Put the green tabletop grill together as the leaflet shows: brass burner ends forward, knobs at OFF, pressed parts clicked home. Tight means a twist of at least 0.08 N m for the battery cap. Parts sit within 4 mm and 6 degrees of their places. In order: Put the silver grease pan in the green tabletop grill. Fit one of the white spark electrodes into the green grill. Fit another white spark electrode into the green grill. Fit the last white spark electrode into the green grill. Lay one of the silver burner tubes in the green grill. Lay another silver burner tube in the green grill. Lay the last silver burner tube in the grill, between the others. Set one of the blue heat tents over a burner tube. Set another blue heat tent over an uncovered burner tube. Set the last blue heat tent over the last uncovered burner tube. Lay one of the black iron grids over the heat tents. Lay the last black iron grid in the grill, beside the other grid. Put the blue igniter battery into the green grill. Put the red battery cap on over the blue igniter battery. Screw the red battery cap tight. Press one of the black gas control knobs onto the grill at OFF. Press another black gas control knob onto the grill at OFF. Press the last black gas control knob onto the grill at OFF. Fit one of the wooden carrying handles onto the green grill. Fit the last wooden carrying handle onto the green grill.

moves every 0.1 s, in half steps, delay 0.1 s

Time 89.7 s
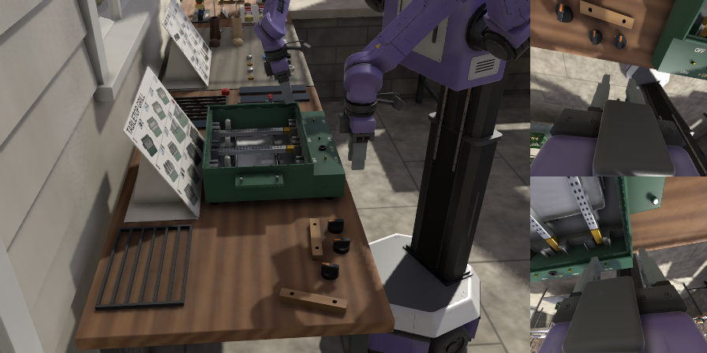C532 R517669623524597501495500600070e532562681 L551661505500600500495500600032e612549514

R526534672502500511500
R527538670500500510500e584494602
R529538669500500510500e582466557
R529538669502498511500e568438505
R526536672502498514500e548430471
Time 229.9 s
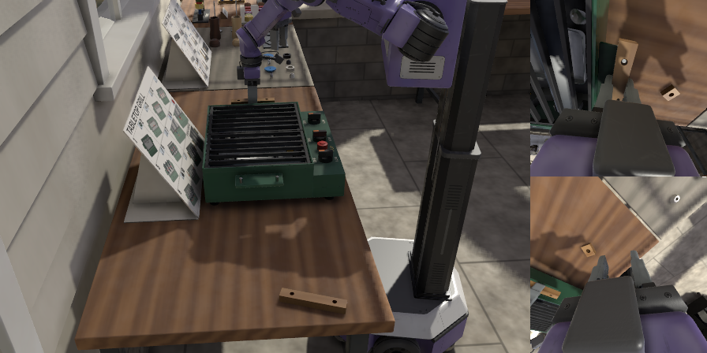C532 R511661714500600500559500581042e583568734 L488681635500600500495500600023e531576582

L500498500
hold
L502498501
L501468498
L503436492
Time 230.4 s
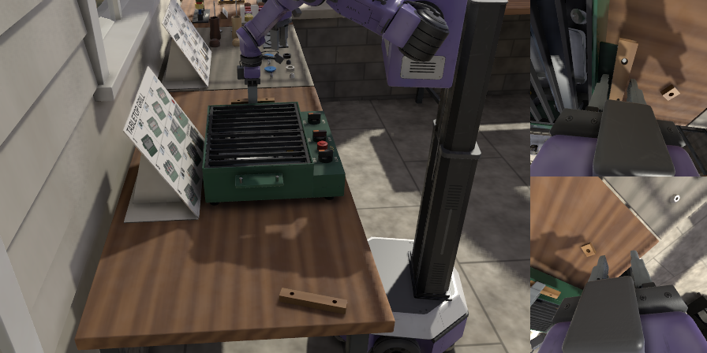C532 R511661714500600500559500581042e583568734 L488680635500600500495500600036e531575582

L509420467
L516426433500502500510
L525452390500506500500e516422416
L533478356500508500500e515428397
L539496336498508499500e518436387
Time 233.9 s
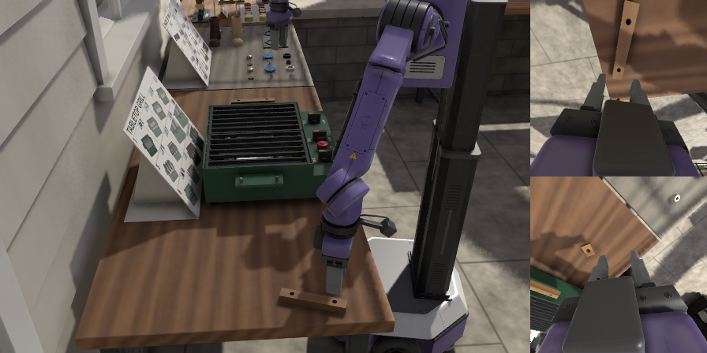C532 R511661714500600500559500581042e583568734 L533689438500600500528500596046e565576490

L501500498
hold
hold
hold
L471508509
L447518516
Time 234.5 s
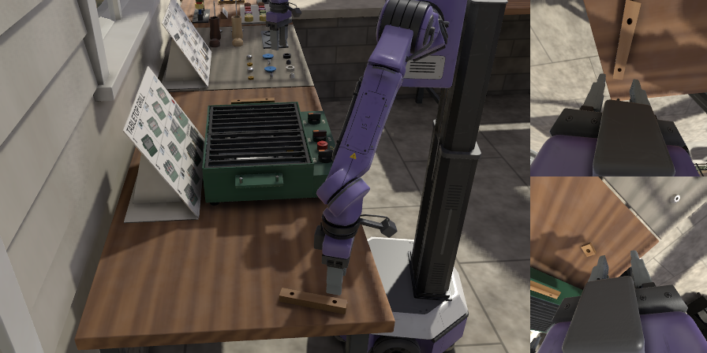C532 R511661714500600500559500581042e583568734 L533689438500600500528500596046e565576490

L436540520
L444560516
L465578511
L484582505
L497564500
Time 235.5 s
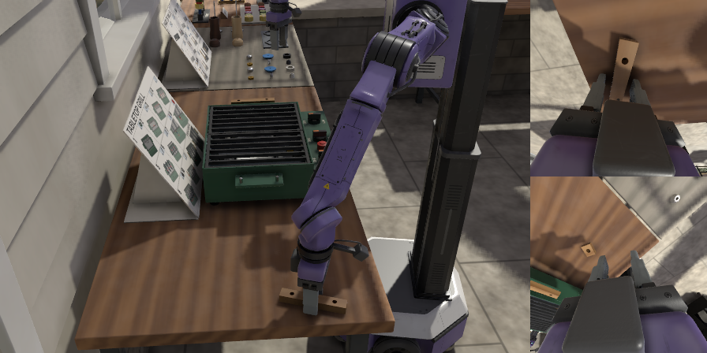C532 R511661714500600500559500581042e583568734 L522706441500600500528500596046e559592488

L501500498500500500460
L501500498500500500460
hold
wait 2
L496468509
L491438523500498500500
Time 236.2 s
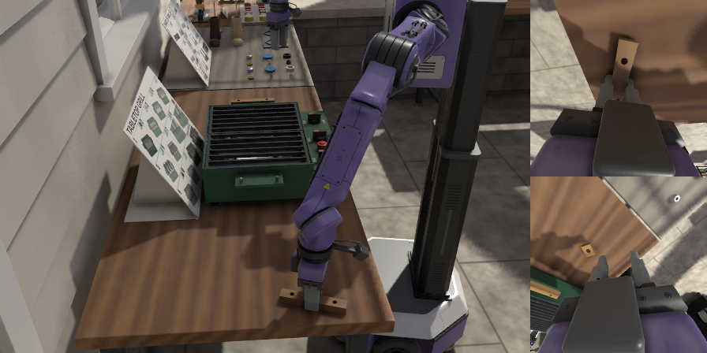C532 R511661714500600500559500581042e583568734 L522706441500600500528500596023e559592488

L476416561500492500500
L465416600501488498500
L456424633501482498500
L448432650501482498500
L446438656501480498500
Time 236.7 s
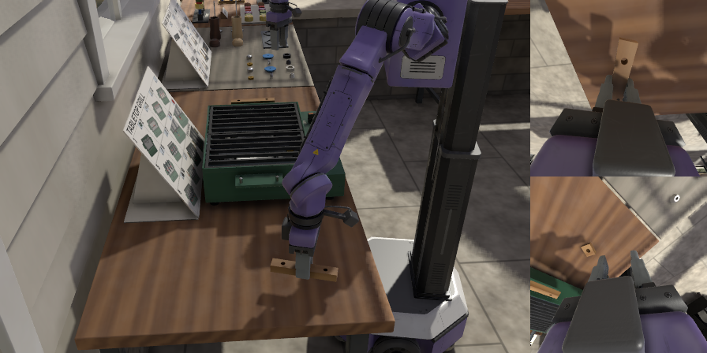C532 R511661714500600500559500581042e583568734 L516691457499600499521501598023e553571499

L446440661501480498500
L445440662503480500500
L443440664503480500500
L443442664503482500500
L445444662501482498500
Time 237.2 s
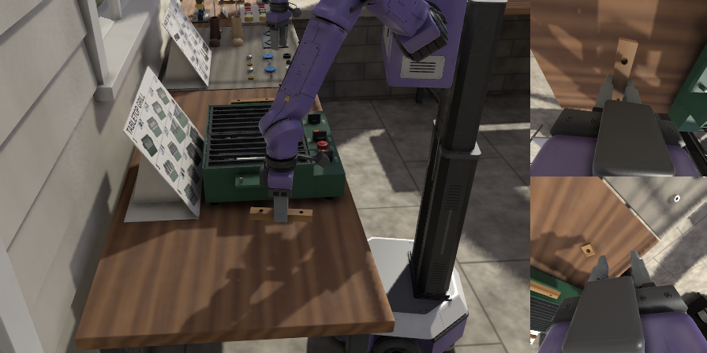C532 R511661714500600500559500581042e583568734 L505679489499600500507500600023e546555520

L446452656501482498500
L451464643501484498500
L466498606502488501500
L478530568502492501500
L489538532
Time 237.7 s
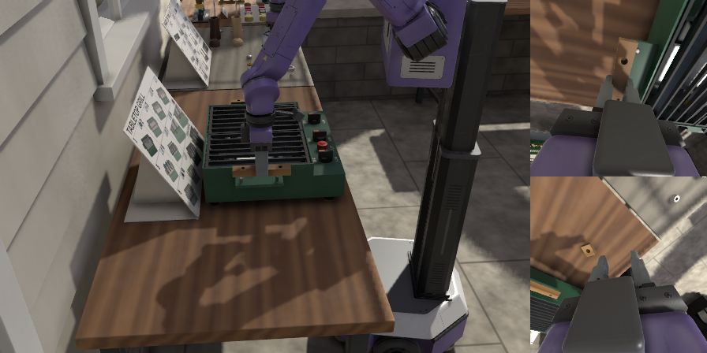C532 R511661714500600500559500581042e583568734 L495671516500600499496501600023e543550537

hold
L498510503
hold
hold
hold
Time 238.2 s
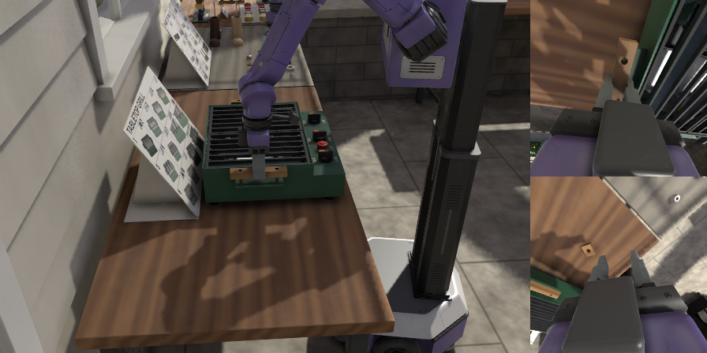C532 R511661714500600500559500581042e583568734 L494676520499600500494500600023e540553538

hold
hold
L502502501
L503506502
L502512504
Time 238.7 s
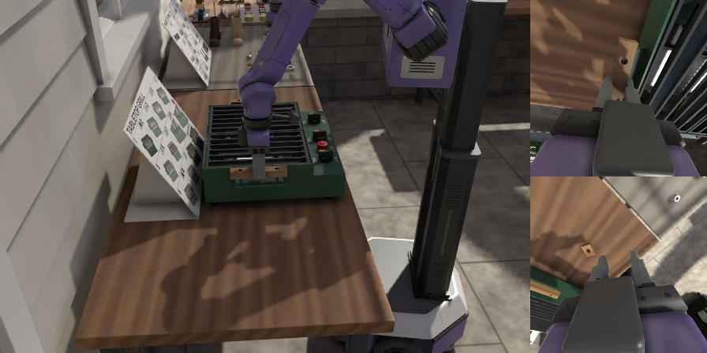C532 R511661714500600500559500581042e583568734 L494676520499600500494500600023e540553538

L502516501
L500514500
hold
hold
hold
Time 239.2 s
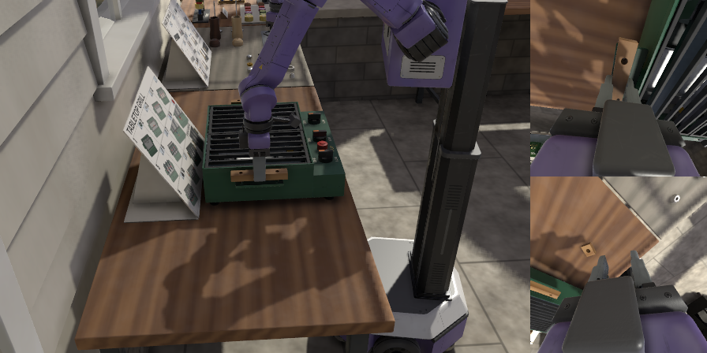C532 R511661714500600500559500581042e583568734 L494678520499600500495500600023e539554538

hold
L500514500
L500526500
L500530500
L502522501
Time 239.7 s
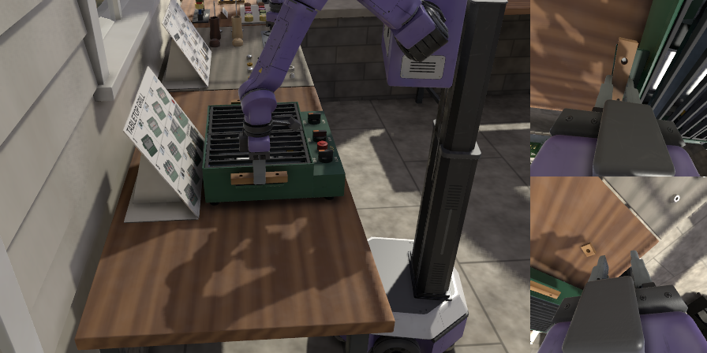C532 R511661714500600500559500581042e583568734 L494680520499600500495500600023e538555537

L502510501
L502498501
L502496501
hold
hold
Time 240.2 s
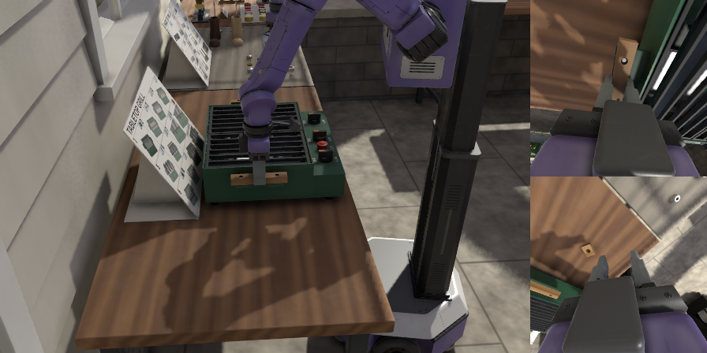C532 R511661714500600500559500581042e583568734 L494681520500600500495500600023e538555537

hold
L500498503500500500513
L500500503
hold
L500498500
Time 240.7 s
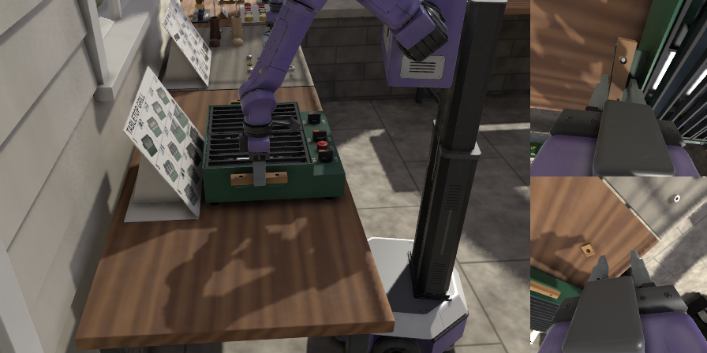C532 R511661714500600500559500581042e583568734 L494680520499600500495500600036e538555538

L501480498
L501456498
L501424498
L502404501
L500408500
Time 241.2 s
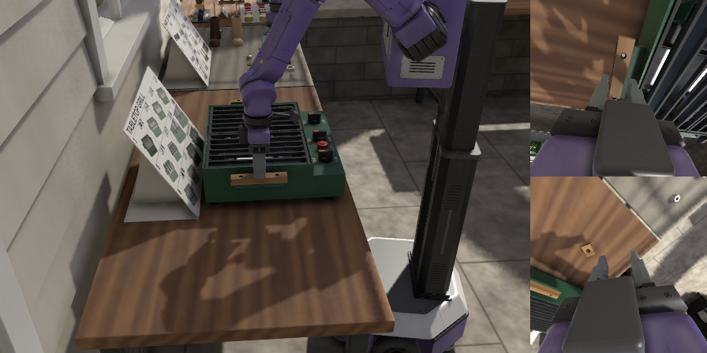C532 R511661714500600500559500581042e583568734 L494673520499600500495500600036e541552538

L502428501
L500456500
hold
hold
hold
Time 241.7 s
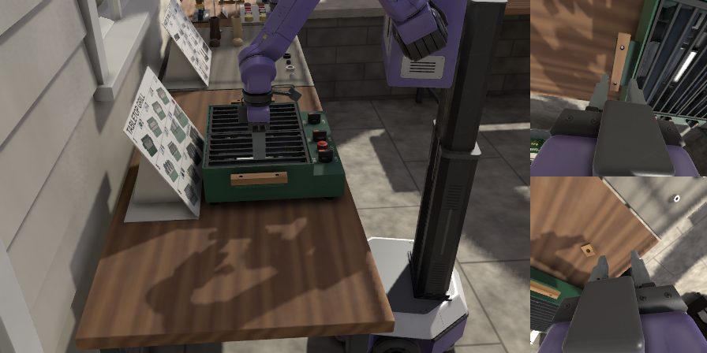C532 R511661714500600500559500581042e583568734 L494661520499600500495500600036e548544541

hold
hold
hold
hold
hold
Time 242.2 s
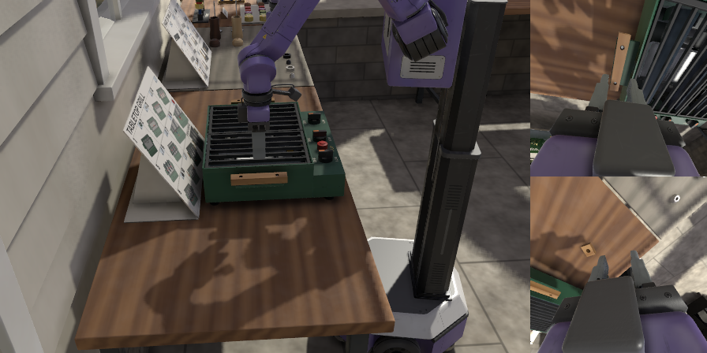C532 R511661714500600500559500581042e583568734 L494661520499600500495500600036e548544541

hold
hold
hold
hold
hold
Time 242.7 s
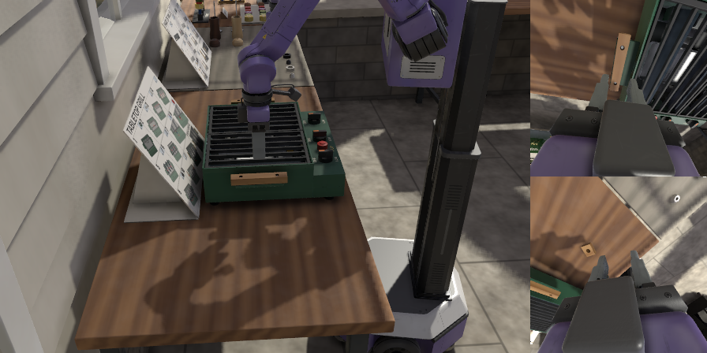C532 R511661714500600500559500581042e583568734 L494661520499600500495500600036e548544541

done
